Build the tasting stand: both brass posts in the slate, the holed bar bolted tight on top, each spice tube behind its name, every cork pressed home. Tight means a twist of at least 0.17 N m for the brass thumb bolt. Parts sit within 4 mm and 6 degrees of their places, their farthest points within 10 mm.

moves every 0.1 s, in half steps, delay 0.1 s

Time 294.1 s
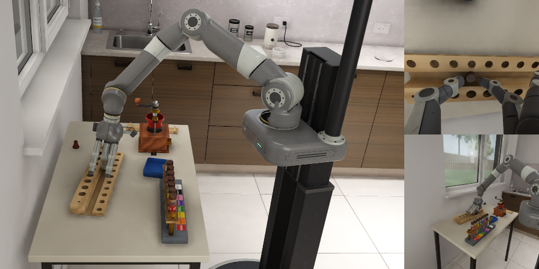C527 R429754670490599490497490401030t500473676i530624657m500526678r470624657e505616687

Rt500505500m500495500
Rt500505500m500495500
Rt500502499m500496499
Rt500505498i500496503m500491497r500496503
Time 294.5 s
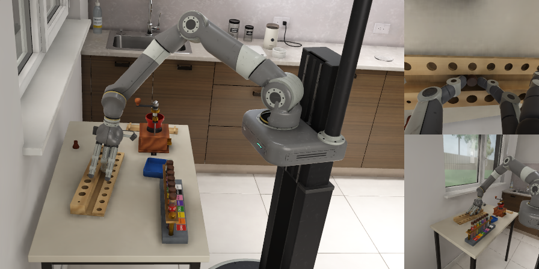C527 R429757670489599490497490401021t500478676i530624657m500522679r470624657e504618687

Ri500491507m500491496r500491507
Rt500507498m500490497
Ri500492506m500490497r500492506
Ri500492506r500492506
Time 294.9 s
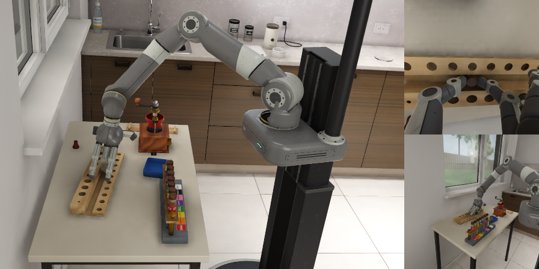C527 R429757670489599490497490401020t500478676i530617663m500521678r470617663e504618687

R500498500i500492505r500492505
R502484499i500492505r500492505
R504464499i500492505r500492505
R518442493500508500500i500492505r500492505
